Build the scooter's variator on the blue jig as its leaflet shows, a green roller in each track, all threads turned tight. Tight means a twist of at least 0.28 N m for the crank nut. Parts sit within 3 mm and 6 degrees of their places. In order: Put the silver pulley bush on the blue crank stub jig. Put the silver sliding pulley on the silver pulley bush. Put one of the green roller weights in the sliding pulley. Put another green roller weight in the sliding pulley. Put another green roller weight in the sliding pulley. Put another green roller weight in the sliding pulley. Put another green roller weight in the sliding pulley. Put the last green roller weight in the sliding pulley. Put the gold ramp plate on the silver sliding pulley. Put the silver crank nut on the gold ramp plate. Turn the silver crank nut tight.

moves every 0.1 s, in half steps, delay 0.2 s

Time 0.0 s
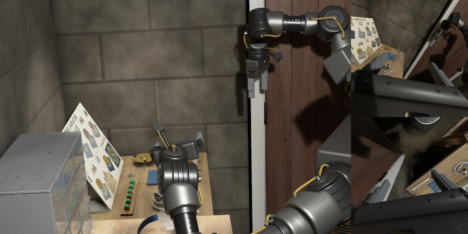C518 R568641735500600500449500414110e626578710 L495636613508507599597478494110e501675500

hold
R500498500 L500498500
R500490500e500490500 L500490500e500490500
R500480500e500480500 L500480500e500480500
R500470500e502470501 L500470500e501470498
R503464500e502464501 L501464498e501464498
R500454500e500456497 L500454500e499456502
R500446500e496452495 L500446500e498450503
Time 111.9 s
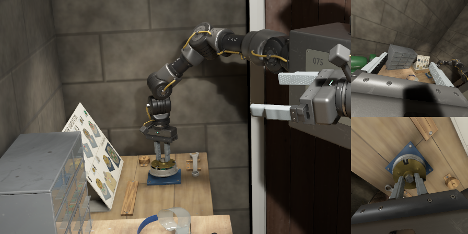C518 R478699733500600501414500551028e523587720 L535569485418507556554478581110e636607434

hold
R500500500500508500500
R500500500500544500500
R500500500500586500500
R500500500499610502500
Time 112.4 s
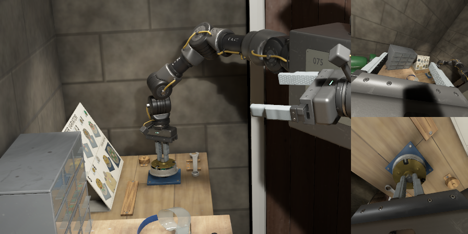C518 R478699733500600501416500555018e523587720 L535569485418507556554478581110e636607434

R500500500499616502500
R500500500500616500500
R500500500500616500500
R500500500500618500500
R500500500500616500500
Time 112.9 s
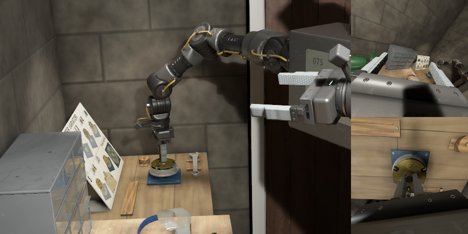C518 R478699733500600500485500599018e523588720 L535569485418507556554478581110e636607434

R500500500500616500500
R500500500500618500500
R500500500500616500500
R500500500500614500500
R500500500500616500500
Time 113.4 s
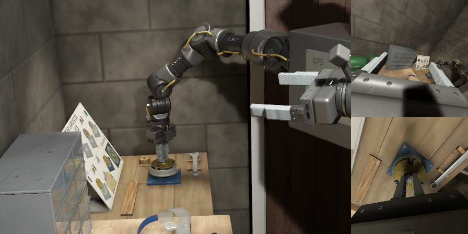C518 R478699733500600500582500557018e523588720 L535569485418507556554478581110e636607434

R500500500500616500500
R500500500500616500500
R500500500500616500500
R500500500500618500500
R500500500500616500500
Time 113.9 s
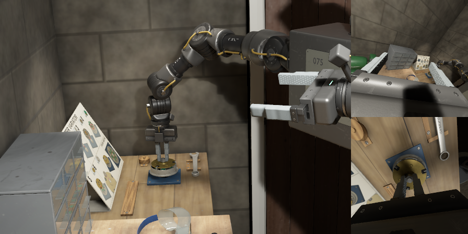C518 R478700733500600500592500462018e523588720 L535569485418507556554478581110e636607434

R500500500500618500500
R500500500500616500500
R500500500500616500500
R500500500500616500500
R500500500500616500500
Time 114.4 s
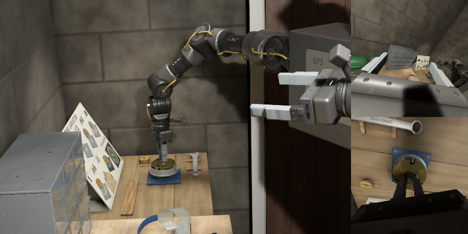C518 R478700733500600500517500401018e523588720 L535569485418507556554478581110e636607434

R500500500500616500500
R500500500500616500500
R500500500500610500500
R500500500500572500500
hold
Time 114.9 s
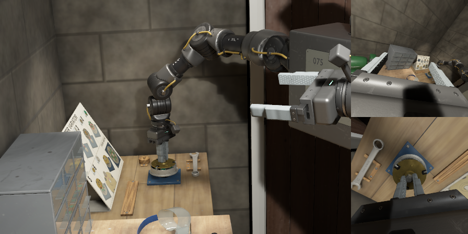C518 R478700733500600500426500433018e523588720 L535569485418507556554478581110e636607434

hold
R500500500500500500500
hold
R500500500500500500510
hold
hold
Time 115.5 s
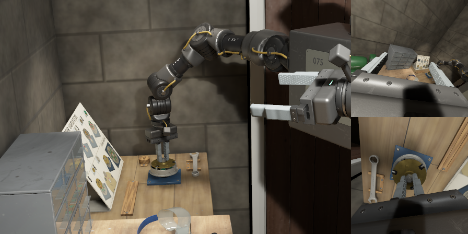C518 R478700733500600500413500451018e523588720 L535569485418507556554478581110e636607434

hold
R500500500500476500500
R500500500500434500500
R500500500500400500500
R501498498500386500500
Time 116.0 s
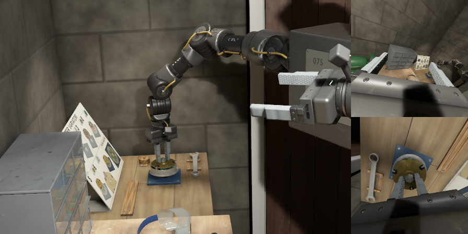C518 R478700733500600500419500442028e523588720 L535569485418507556554478581110e636607434

R501498498500384500500
R500500500500384500500
R500500500500384500500
R500500500500386500500
R500500500500384500500
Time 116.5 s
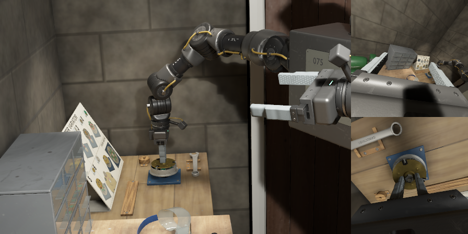C518 R478700733500600500513500401028e523588720 L535569485418507556554478581110e636607434

R500500500501384498500
R500500500500384500500
R500500500500384500500
R502500501500384500500
R500500500500386500500
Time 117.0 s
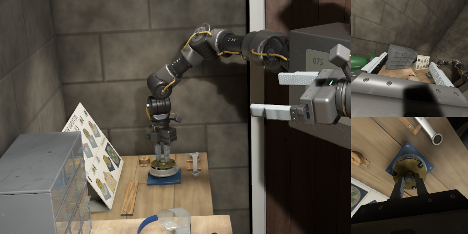C518 R478700733500600500590500457028e523588720 L535569485418507556554478581110e636607434

R500500500500386500500
R500498500500384500500
R500498500500384500500
R500500500500384500500
R501500498500384500500
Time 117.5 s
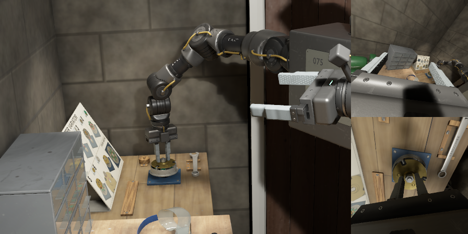C518 R478700733500600500590500544028e523588720 L535569485418507556554478581110e636607434

R500500500500384500500
R500500500499386502500
R500500500500384500500
R500500500500384500500
R500500500500384500500
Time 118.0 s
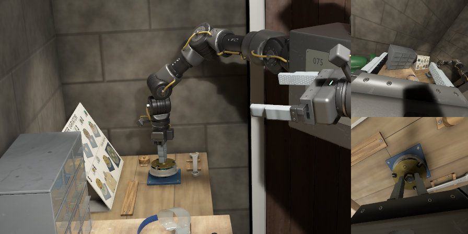C518 R478700733500600500502500600028e523588720 L535569485418507556554478581110e636607434

R500500500500386500500
R500498500500384500500
R500498500500406500500
R500500500500446500500
R500500500500478500500
